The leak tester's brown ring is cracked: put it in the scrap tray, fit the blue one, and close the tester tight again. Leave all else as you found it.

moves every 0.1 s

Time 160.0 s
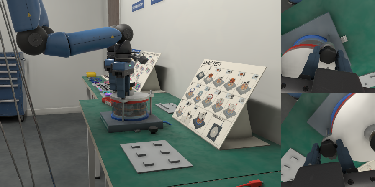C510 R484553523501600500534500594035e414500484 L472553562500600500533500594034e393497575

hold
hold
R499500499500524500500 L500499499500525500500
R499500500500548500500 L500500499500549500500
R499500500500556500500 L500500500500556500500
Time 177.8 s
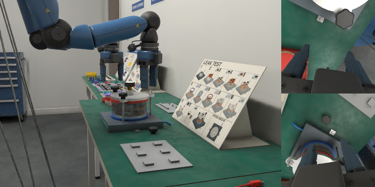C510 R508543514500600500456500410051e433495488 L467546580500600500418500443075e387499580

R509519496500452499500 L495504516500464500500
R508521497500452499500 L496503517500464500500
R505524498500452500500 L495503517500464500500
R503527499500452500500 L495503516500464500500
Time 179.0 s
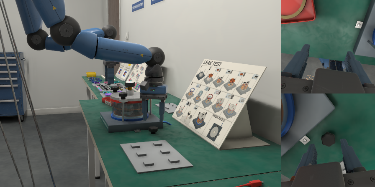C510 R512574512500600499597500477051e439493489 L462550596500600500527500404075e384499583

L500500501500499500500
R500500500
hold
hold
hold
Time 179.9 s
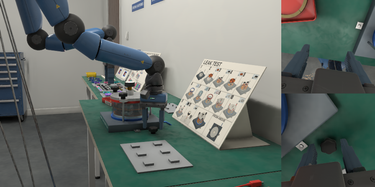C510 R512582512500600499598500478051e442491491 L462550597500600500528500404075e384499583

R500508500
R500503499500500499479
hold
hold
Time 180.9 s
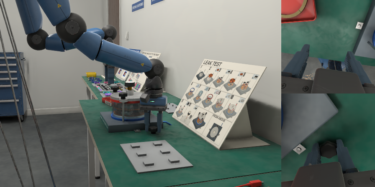C510 R512583512501600499598499478035e443491491 L462550597500600500528500404075e384499583

R499483500500497500500
R499474501500493500500
R500461501500479500500
R500452502500464501500
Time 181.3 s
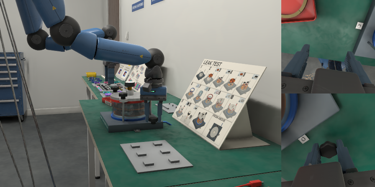C510 R512572513501600500600499494035e438493489 L462550597500600500528500404075e384499583

R499450507500455501500
R499453512500452501500
R499459518500451501500
R499466526500450501500
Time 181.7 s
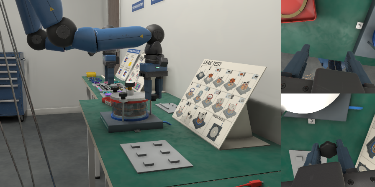C510 R512552517501600500580499560035e436494490 L462550596500600500528500404075e384499583

R499475535500450500500
R499483543500451500500
R498492550500452500500
R498499552500454500500
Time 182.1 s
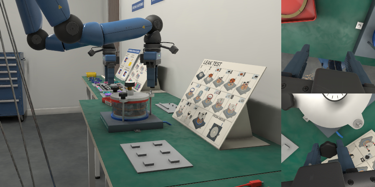C510 R511544536500600500517500599035e440490498 L462550596500600500528500404075e384499583

R498504545500459500500
R498505535501466500500
R499506522501476500500
R500506511501485500500
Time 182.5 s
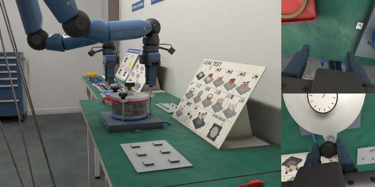C510 R510546552500600500465501594035e444486507 L462550597500600500528500404075e384499583

R500504504500492500500
R500501501
hold
hold
hold
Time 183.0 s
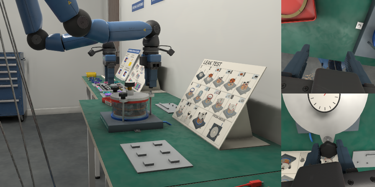C510 R510547553500600500459501591035e445485507 L462550597500600500528500404075e384499583

hold
R500500499
hold
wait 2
R499503499
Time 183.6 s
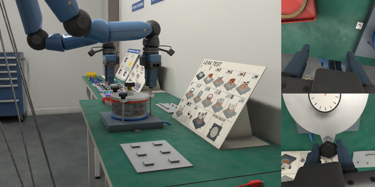C510 R510547553500600500459501591035e445485507 L462550597500600500528500404075e384499583

R499507499
R500508499
R501507500
R500506500
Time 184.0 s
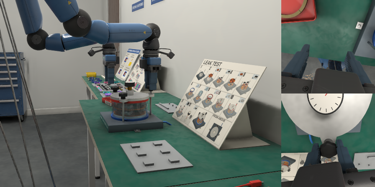C510 R510551552500600499459501591035e445485507 L462550597500600500528500404075e384499583

R500504500
hold
R500501500
hold
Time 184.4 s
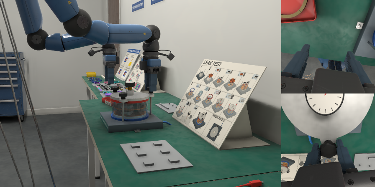C510 R510552552500600500459501591035e445485507 L462550597500600500528500404075e384499583

hold
hold
R500501500500522500500
R500501500500545500500
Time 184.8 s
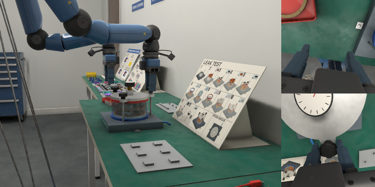C510 R510552552500600500481500598035e445485507 L462550597500600500528500404075e384499583

R500501499500554500500
R500501499500554500500
R500501499500554500500
R500501499500554499500
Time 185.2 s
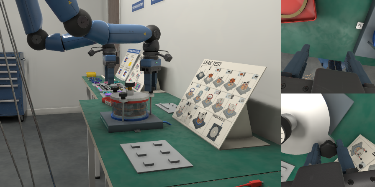C510 R510552553500600500559500581035e445485507 L462550597500600500528500404075e384499583

R500501499500553499500
R500501498500553500500
R500501498500554500500
R499501498500554500500
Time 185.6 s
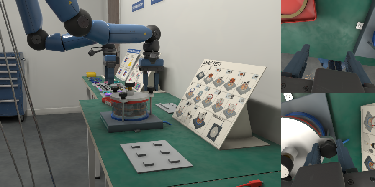C510 R511552553500600500599500512035e445485507 L462550597500600500528500404075e384499583

R499501498500554499500
R499501498500554500500
R499501498500553500500
R498501498499553500500
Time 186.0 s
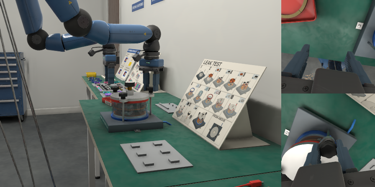C510 R511552553500600500577500436035e445485507 L462550597500600500528500404075e384499583

R498501498499554500500
R498501498500554500500
R498501498499554500500
R498500498499553500500
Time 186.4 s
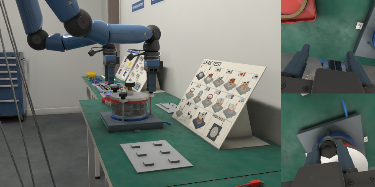C510 R511552553501600500506500400035e445485507 L462550597500600500528500404075e384499583

R498500499500553500500
R498500499500554500500
R498500499500554501500
R498500499500553501500
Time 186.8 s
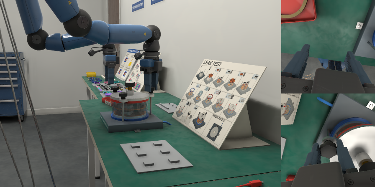C510 R511552552501600500431501428035e445485507 L462550597500600500528500404075e384499583

R498500500500553500500
R498500500500554500500
R498500500500554501500
R498500500500550500510
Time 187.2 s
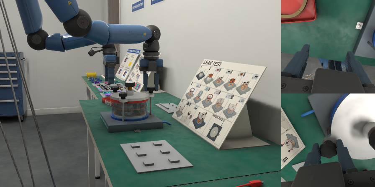C510 R511552552501600500400501501035e445485507 L462550597500600500528500404075e384499583

R499500500500530500506
R499500500500510501500
hold
R499500500500495500500
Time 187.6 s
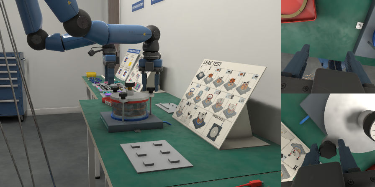C510 R510552552500600500402500517041e445485507 L462550597500600500528500404075e384499583

R500500500500474500500
R500500500500453500500
R500499500500444500500
R500499500500443500500
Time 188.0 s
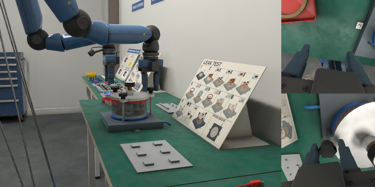C510 R510552552501600500413500450041e444485507 L462550597500600500528500404075e384499583

R500499500500443500500
R500500500500442500500
R500500500500442500500
R500500500500442500500
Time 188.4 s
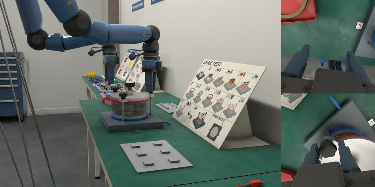C510 R510552552501600500484500401041e444485507 L462550597500600500528500404075e384499583

R500499500500442500500
R500499500499442500500
R500500500499442500500
R500500500500442500500
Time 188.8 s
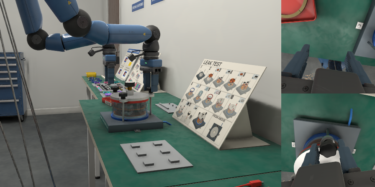C510 R510552552501600500566499425041e445485507 L462550597500600500528500404075e384499583

R500500500500442500500
R499500500500442500500
R499499500500442500500
R500499500500442500500
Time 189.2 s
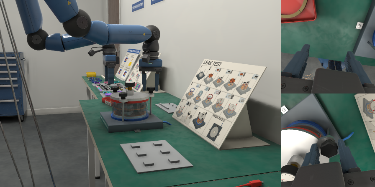C510 R510552552501600500600499504041e444485507 L462550597500600500528500404075e384499583

R500500500500442500500
R500500500500442500500
R500500500499442500500
R500500500500443500500
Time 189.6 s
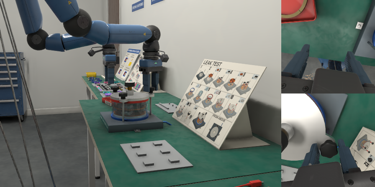C510 R510552552500600500560500580041e445485507 L462550597500600500528500404075e384499583

R500500500500442500500
R500499499500442500500
R499499500500442500500
R499500500500446500483
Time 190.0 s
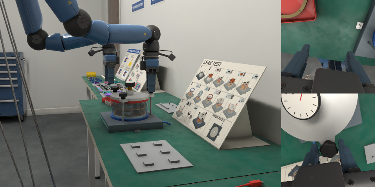C510 R510552552500600500477500597041e445485507 L462550597500600500528500404075e384499583

R500500500500466500500
R500500500500488500500
hold
hold
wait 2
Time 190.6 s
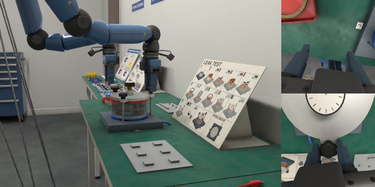C510 R510552552500600500458500591035e445485507 L462550597500600500528500404075e384499583

R500500499500523500500
R500500499500546500500
R500500499500553500500
R500500499500554500500
